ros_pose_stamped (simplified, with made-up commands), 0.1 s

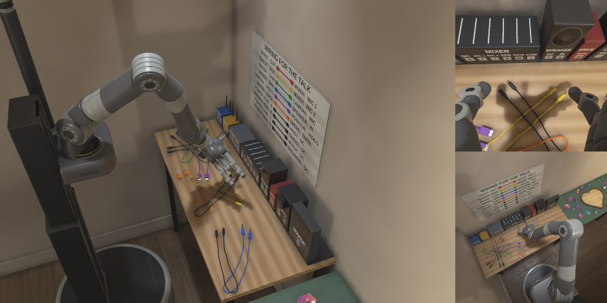R 642 -58 165, 61 -8 -79, -9 -100 3, 126, tips 0 -77 176, 30 122 160, 0 72 178, -30 122 160. Base. Camera 155 -1349 1382, 26 72 -64, 94 -35 -1
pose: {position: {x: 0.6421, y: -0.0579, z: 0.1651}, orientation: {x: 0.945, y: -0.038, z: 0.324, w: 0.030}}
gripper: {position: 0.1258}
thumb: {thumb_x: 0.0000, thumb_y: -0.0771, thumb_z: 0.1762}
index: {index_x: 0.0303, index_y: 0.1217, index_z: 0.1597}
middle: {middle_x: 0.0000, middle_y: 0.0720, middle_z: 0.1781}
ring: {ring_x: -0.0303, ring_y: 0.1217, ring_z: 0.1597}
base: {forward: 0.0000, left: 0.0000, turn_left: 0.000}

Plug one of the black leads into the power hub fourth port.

pose: {position: {x: 0.6360, y: -0.0461, z: 0.1442}, orientation: {x: 0.938, y: 0.035, z: 0.344, w: 0.016}}
gripper: {position: 0.1101}
thumb: {thumb_x: 0.0000, thumb_y: -0.0711, thumb_z: 0.1762}
index: {index_x: 0.0303, index_y: 0.1247, index_z: 0.1569}
middle: {middle_x: 0.0000, middle_y: 0.0600, middle_z: 0.1781}
ring: {ring_x: -0.0303, ring_y: 0.1247, ring_z: 0.1570}
base: {forward: 0.0000, left: 0.0000, turn_left: 0.001}
